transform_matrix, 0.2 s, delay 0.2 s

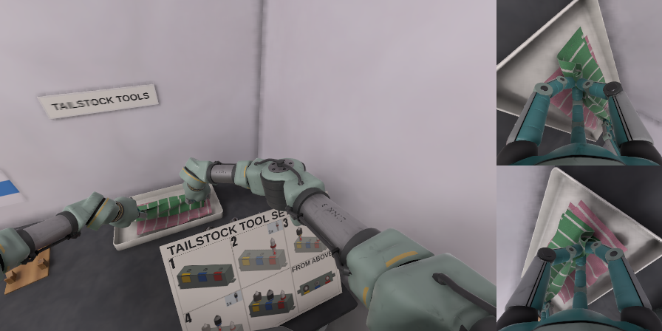R 742 -91 66, 51 0 -86, -86 0 -51, 4, tips 0 -3 143, 9 10 148, -10 9 148. L 742 120 67, 61 -21 -76, 78 1 62, 4, tips 0 4 143, 8 -10 147, -10 -9 148. Base. Camera 109 -33 666, 74 -31 -60, -39 -92 0
right matrix: 0.003 -0.858 0.514 0.742 -1.000 -0.003 0.002 -0.091 0.000 -0.514 -0.858 0.066; gripper: 0.004; thumb: 0.000 -0.003 0.143; index: 0.009 0.010 0.148; middle: -0.010 0.009 0.148
left matrix: 0.122 0.782 0.611 0.742 0.979 0.008 -0.206 0.120 -0.166 0.623 -0.764 0.067; gripper: 0.004; thumb: 0.000 0.004 0.143; index: 0.008 -0.010 0.147; middle: -0.010 -0.009 0.148
base: 0.000 0.000 0.000

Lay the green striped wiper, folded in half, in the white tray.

right matrix: 0.002 -0.927 0.376 0.709 -1.000 -0.001 0.003 -0.091 -0.002 -0.376 -0.927 0.050; gripper: 0.001; thumb: 0.000 0.006 0.138; index: 0.008 0.005 0.147; middle: -0.009 0.005 0.147
left matrix: 0.102 0.848 0.519 0.708 0.978 0.008 -0.207 0.120 -0.180 0.529 -0.829 0.050; gripper: 0.001; thumb: 0.000 -0.005 0.137; index: 0.009 -0.004 0.147; middle: -0.008 -0.005 0.147
